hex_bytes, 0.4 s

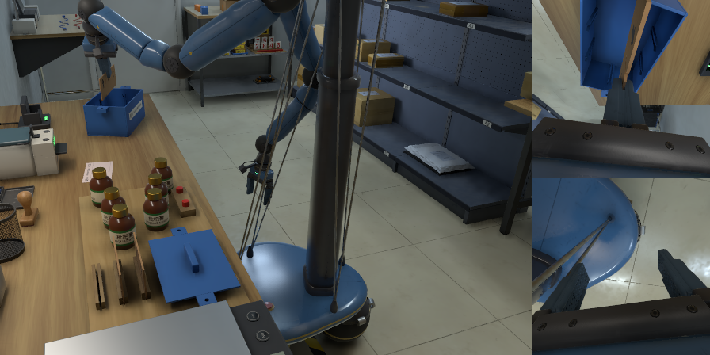R -11 938 1693, -10 99 -4, -66 -4 75, 94. L -515 419 1577, -2 93 37, -100 0 -5, 2. Base. Camera 1465, 1 45 89, 100 -2 0

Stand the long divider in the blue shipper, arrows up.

8008008008008008000007387AB8698667F18D8FEC800800800
